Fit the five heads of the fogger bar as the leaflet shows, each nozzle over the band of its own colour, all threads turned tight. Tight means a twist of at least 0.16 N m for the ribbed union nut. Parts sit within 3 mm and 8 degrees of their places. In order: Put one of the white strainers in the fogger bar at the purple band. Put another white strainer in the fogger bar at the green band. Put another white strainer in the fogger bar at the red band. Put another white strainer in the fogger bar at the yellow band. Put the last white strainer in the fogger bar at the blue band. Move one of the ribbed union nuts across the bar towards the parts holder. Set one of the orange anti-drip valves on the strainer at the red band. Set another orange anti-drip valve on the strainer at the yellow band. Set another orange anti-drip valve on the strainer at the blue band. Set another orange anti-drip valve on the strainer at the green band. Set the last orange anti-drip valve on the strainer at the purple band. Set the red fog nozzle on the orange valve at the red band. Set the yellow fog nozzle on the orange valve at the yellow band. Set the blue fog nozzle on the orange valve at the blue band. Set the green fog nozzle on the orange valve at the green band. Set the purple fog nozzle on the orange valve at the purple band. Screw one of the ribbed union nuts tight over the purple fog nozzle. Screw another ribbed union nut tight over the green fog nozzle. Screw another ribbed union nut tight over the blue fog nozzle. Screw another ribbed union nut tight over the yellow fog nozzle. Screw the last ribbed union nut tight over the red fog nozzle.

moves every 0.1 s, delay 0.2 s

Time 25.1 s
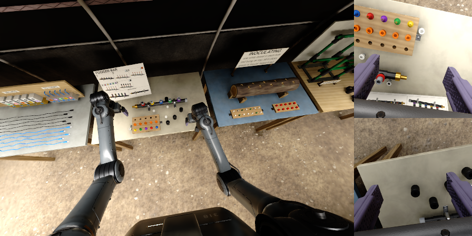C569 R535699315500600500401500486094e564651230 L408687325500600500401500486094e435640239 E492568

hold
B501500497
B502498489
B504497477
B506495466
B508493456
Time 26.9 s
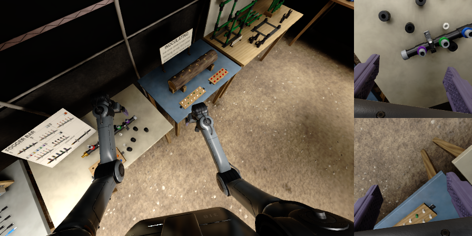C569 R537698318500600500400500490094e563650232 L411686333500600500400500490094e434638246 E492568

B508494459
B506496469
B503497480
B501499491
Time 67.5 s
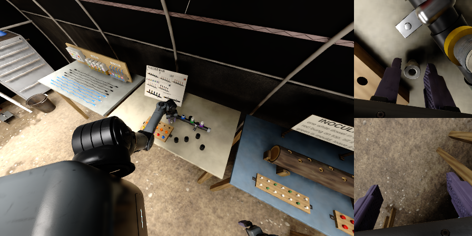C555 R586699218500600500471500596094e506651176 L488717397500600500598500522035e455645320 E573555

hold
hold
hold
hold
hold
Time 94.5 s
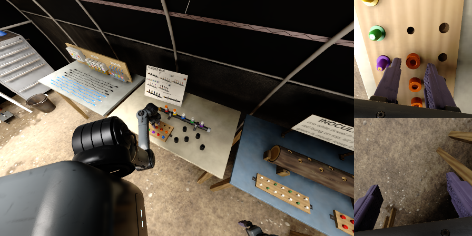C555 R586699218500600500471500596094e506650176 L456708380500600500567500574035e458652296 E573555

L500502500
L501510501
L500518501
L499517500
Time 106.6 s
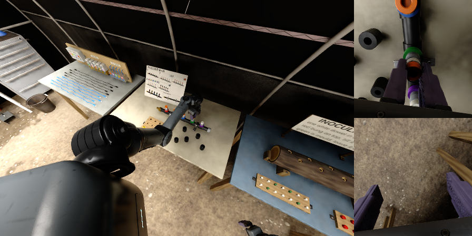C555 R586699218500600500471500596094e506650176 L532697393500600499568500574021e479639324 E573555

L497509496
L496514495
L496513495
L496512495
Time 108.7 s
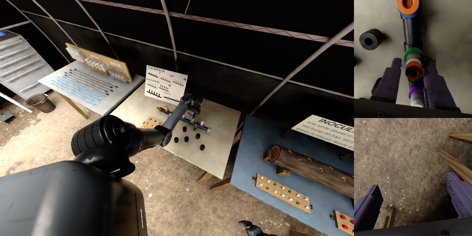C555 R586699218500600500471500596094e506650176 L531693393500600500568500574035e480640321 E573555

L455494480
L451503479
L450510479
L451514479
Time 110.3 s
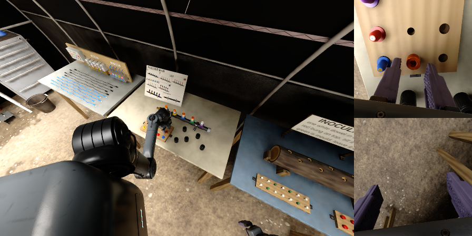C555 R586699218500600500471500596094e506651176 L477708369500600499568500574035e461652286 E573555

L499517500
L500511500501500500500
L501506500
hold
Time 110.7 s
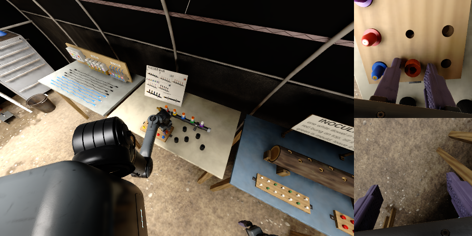C555 R586699218500600500471500596094e506650176 L477714369500600499568501573035e454653288 E573555

hold
L500500500500500500465
hold
hold
hold
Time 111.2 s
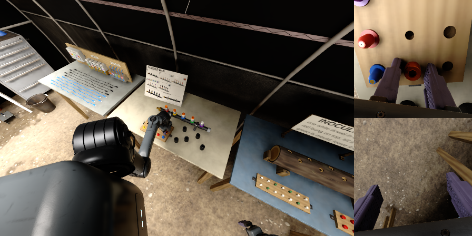C555 R586699218500600500471500596094e506651176 L477715369500600500568500574030e453653288 E573555

hold
hold
L500497500
L501485501
L505472501
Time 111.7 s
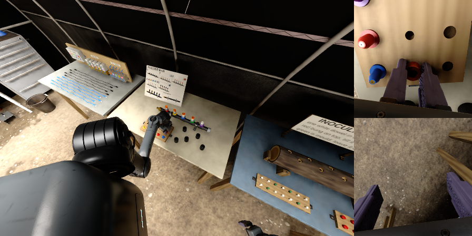C555 R586699218500600500471500596094e506651176 L477715369500600500568500574021e454653288 E573555

L519466503
L533466506
L542471508
L548477509
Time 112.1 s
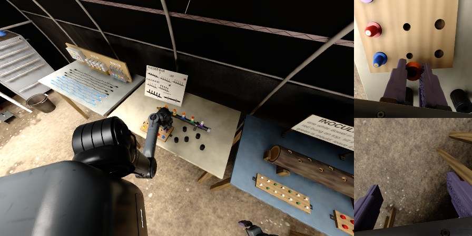C555 R586699218500600500471500596094e506651176 L483703370500600500568500574021e466652288 E573555

L550482509
L551485510
L552489510
L553491510
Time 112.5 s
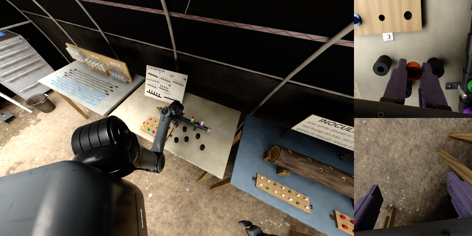C555 R586699218500600500471500596094e506651176 L504693374499600500568501574021e473649297 E573555

L553493510
L553494510
L553497510
L552500509
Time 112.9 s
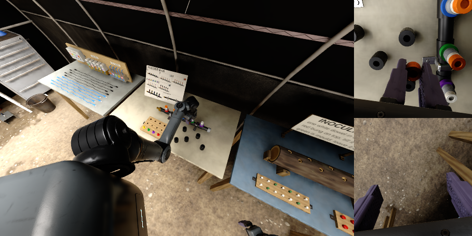C555 R586699218500600500471500596094e506651176 L528689379499600500568501574021e481644310 E573555

L542504508
L530507506
L515506502
L504502500
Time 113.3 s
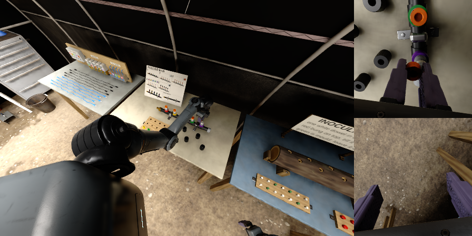C555 R586699218500600500471500596094e506651176 L548690383499600500568501574021e487636322 E573555

hold
hold
L500506499
L500512499
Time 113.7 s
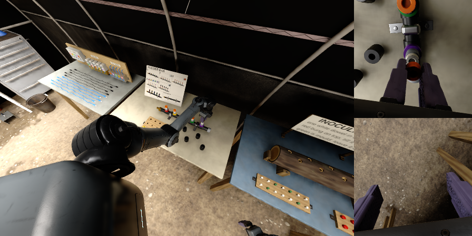C555 R586699218500600500471500596094e506651176 L551691383499600500568500574021e488636322 E573555

L499512499
L499509500
L499508500
L499506499
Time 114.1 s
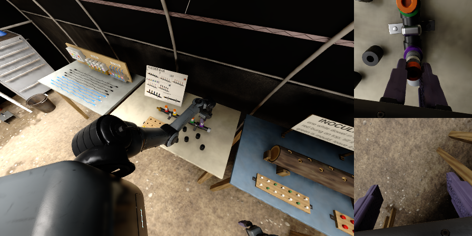C555 R586699218500600500471500596094e506651176 L550695383500600500568500573021e487636323 E573555

L499504499
hold
hold
L497509497
L496514495
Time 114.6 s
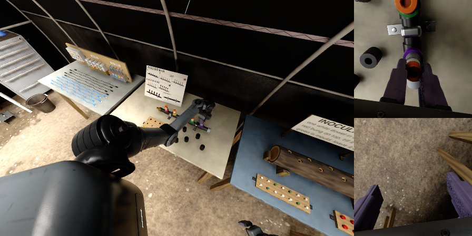C555 R586699218500600500471500596094e506651176 L550697383500600500568500574021e486636323 E573555

L496513495
L496512495
L498507497
L500502499
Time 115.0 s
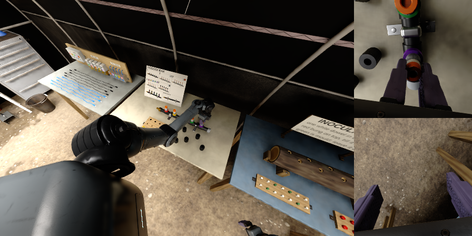C555 R586699219500600500471500596094e506651176 L550698383500600501568499574022e485637323 E573555

L500501499
hold
hold
hold
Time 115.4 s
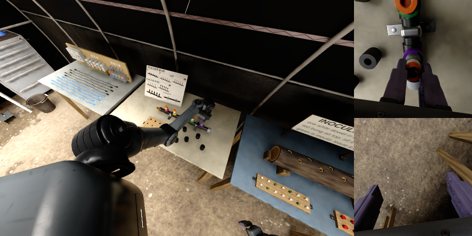C555 R586699218500600500471500596094e506650176 L550697383500600500568500574021e486636323 E573555

L500501499500500500514
hold
hold
hold
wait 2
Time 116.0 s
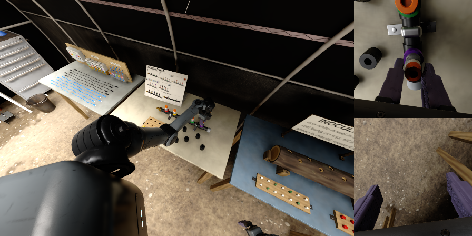C555 R586699218500600500471500596094e506651176 L550698383500600500568500574035e486636323 E573555

L499493500500502500500
L498482500499506500500
L489477498499509499493
L474479495500510499500
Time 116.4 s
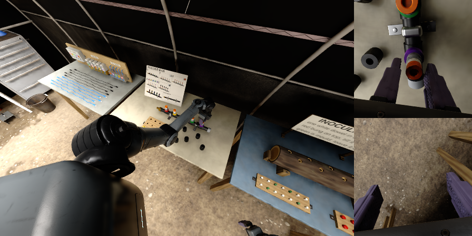C555 R586699218500600500471500596094e506650176 L550694383500600500571501571035e487636322 E573555

L460488491500510501500
L453496490500510501500
L450501490500510501500
L450504489500510501500
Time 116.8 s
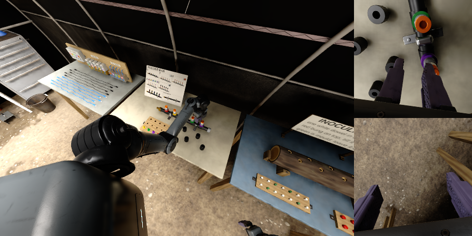C555 R586699218500600500471500596094e506651176 L535688380501600500581500559028e484642311 E573555

L451507489500511500500
L451509489500511500500
L451510490500510501500
L452510490499510501500
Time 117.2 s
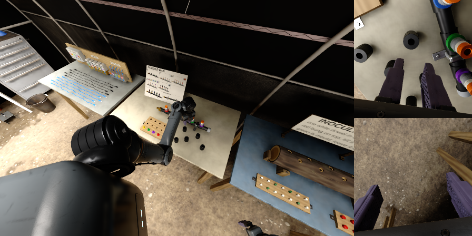C555 R586699218500600500471500596094e506650176 L513690375501600500589499545028e479647298 E573555

L452511490499510501500
L453512490500510500500
L453513490500510500500
L453513490500510501500
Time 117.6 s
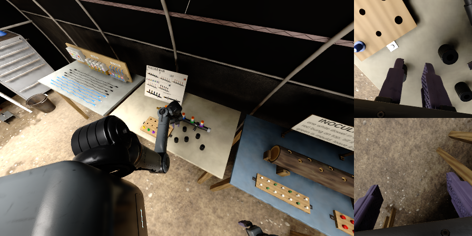C555 R586699218500600500471500596094e506650176 L491695370501600500595500530028e476649289 E573555

L453514490500510501500e494502491
L454514491500510500500e493501494
L460514492500510500500e489502494
L469512493500510500500e486503493
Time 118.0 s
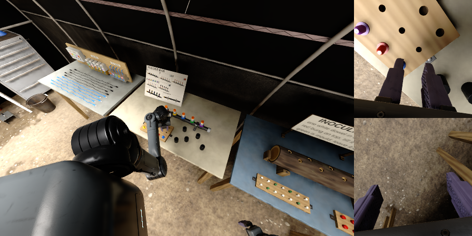C555 R586699218500600500471500596094e506650176 L470701366500600500599500515028e473650285 E573555

L481508495500507500500
L492503499
hold
hold
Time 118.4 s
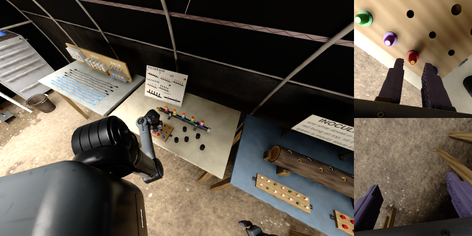C555 R586699218500600500471500596094e506650176 L461705363500600500600500505028e469651283 E573555

hold
L500504500500501501500
L501509500
L500514500500500500500
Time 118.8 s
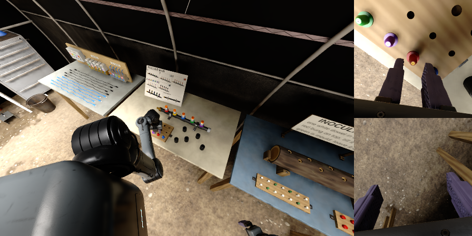C555 R586699218500600500471500596094e506650176 L461706364500600500600500504028e468651283 E573555

L500518500
L500516500
L500510500
L500505500
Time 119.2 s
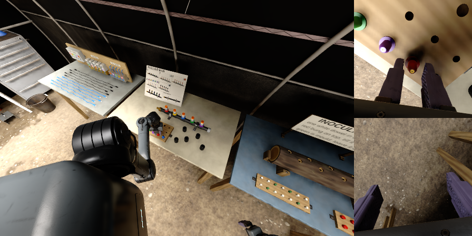C555 R586699218500600500471500596094e506651176 L461713364499600500600501504028e458652283 E573555

hold
hold
L500500500500500500472
hold
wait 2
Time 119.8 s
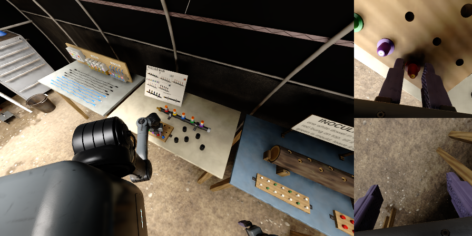C555 R586699218500600500471500596094e506651176 L461714364500600500600500504028e456653283 E573555

hold
hold
L501498500
L501490502
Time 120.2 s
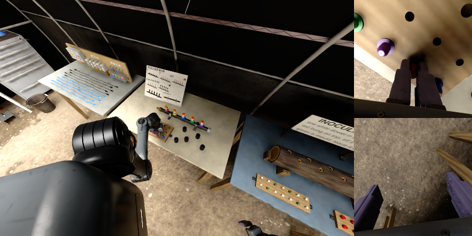C555 R586699218500600500471500596094e506650176 L461714364500600500600500504012e456653283 E573555

L502481505
L505479518
L508481532
L509480543
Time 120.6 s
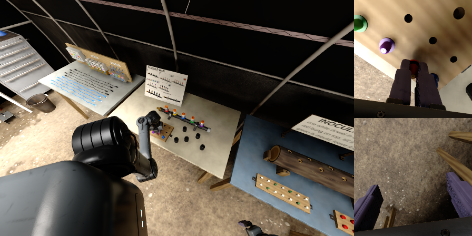C555 R586699218500600500471500596094e506650176 L462707367500600500600500504012e465652287 E573555

L511479547
L513480549
L512480549
L512480549
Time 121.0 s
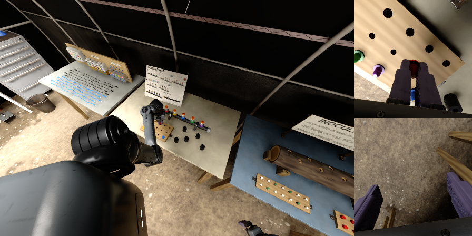C555 R586699218500600500471500596094e506651176 L467699387500600499600500504012e467649306 E573555

L512481548
L512481548
L512482547
L510487540
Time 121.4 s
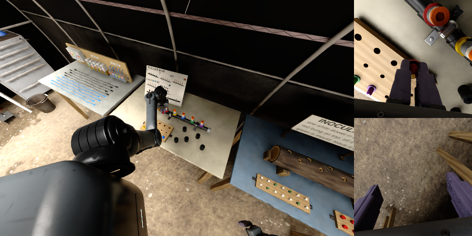C555 R586699218500600500471500596094e506651176 L472690409499600499600501504012e464641327 E573555

L507492530
L504497515
hold
hold
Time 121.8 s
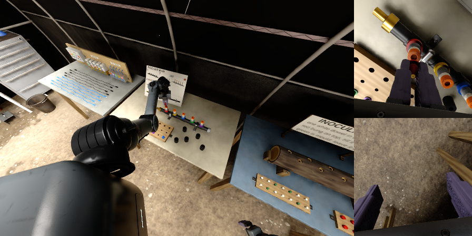C555 R586699218500600500471500596094e506651176 L475686423499600500600501504012e460632340 E573555

L500500500
L500501501
L500508500
L499515499
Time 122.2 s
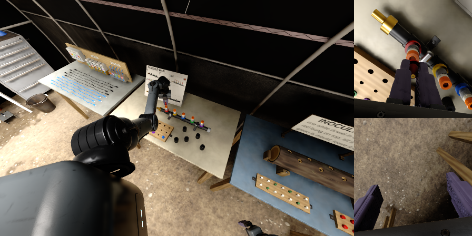C555 R586699218500600500471500596094e506650176 L475686423500600500600500504012e460632340 E573555

L499514499
L500509500
L500506500
L500505499
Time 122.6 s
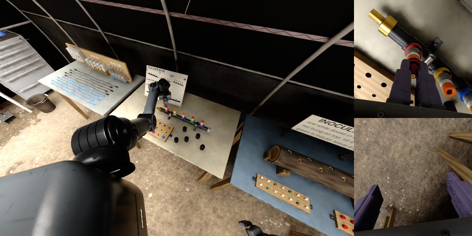C555 R586699218500600500471500596094e506650176 L475691423500600500600500504012e458632340 E573555

hold
hold
L500502499500500500516
hold
hold
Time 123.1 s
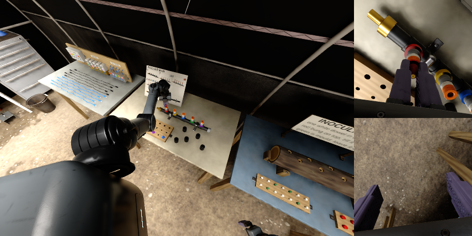C555 R586699218500600500471500596094e506651176 L475692422500600500600500504012e457632340 E573555

hold
hold
hold
L500493500500497500500
L499481499500493500500
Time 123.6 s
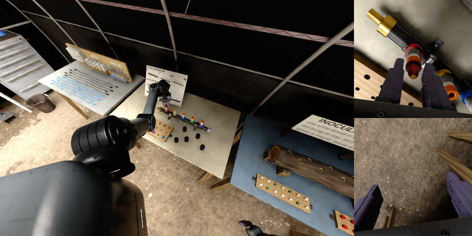C555 R586699218500600500471500596094e506650176 L475693422500600500600500504028e457632340 E573555

L493476493500490500500
L482478484500489500500
L472486475500489500500
L466496469499489500500
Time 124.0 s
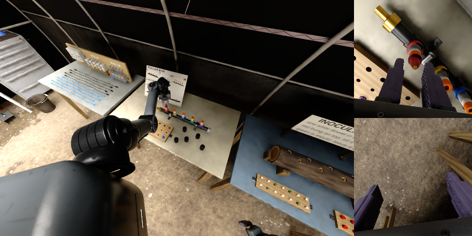C555 R586699219500600500471500596094e506651176 L473685420500600500599500516028e462636335 E573555

L464504467499488500500
L464509467500488501500
L464513468500489501500
L465516469499489500500
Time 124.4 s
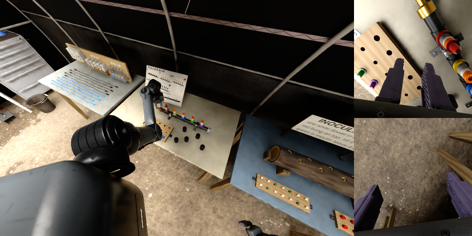C555 R586699218500600500471500596094e506650176 L458684407500600500594500533028e466643322 E573555

L466518470499489500500
L467519470500489501500
L467522471500489501500
L469526473500489500500
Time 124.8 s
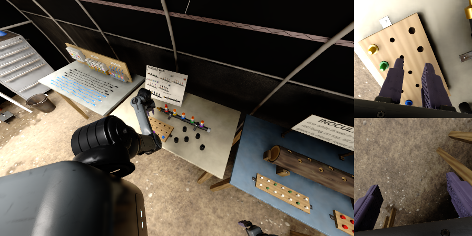C555 R586699218500600500471500596094e506650176 L443691393500600500587500549028e464648311 E573555

L475526478500489500500
L484523485500489500500
L492517492500491500500
hold
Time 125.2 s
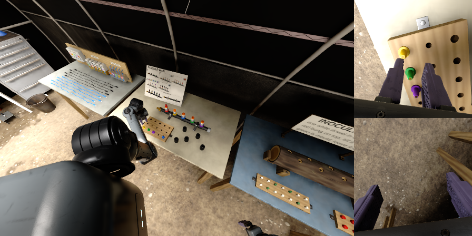C555 R586699218500600500471500596094e506650176 L430702382500600500577500563028e457651302 E573555

L500501500
hold
hold
L500504500
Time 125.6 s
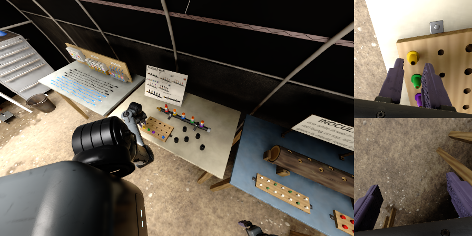C555 R586699218500600500471500596094e506650176 L429705380500600500574500568028e456651300 E573555

L500508501
L500514501
L500518501
L499516500
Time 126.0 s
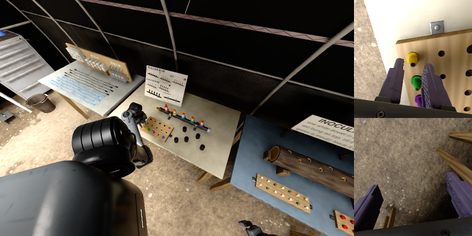C555 R586699218500600500471500596094e506651176 L429708381500600500574500568028e452651299 E573555

L500510499
L501505500
hold
hold
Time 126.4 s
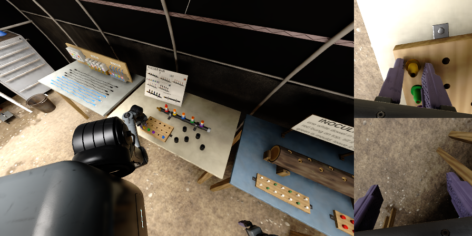C555 R586699218500600500471500596094e506650176 L429713380500600500574500567028e448651298 E573555

L500500500500500500472
L500500500
hold
hold
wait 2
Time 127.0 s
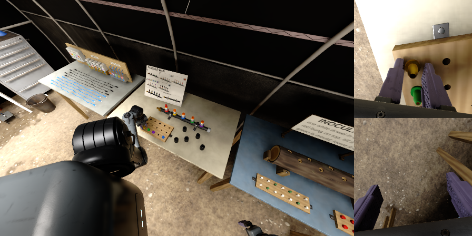C555 R586699218500600500471500596094e506651176 L429714380500600500574500567022e448651298 E573555

hold
hold
L500497500
L501485501
L505473502
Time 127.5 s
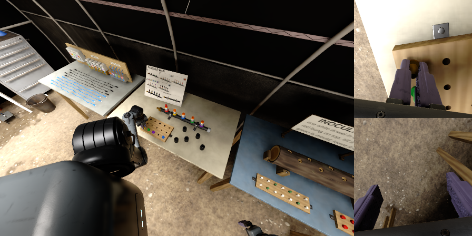C555 R586699218500600500471500596094e506650176 L429714380500600500574500567012e448651298 E573555

L516465508
L528464514
L537469519
L542475521
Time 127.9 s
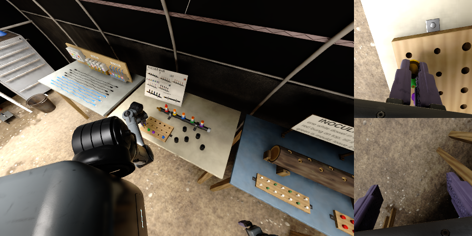C555 R586699218500600500471500596094e506650176 L434701383500600500574500568012e460650303 E573555

L544480522
L545483522
L547486523
L548488523
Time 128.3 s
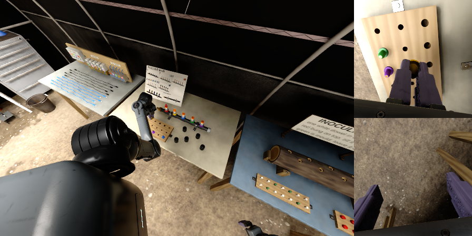C555 R586699218500600500471500596094e506651176 L453690392499600500574501568012e466648310 E573555

L547490523
L547492523
L547494524
L546497523
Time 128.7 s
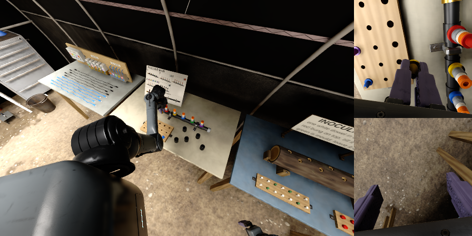C555 R586699218500600500471500596094e506651176 L474685403499600500574501567012e468644320 E573555

L538502518
L527506513
L513505506
hold
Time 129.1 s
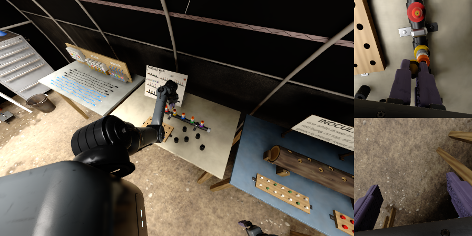C555 R586699218500600500471500596094e506651176 L492685412499600500574501568012e469638330 E573555

L500500500
hold
L500501500
L500508500
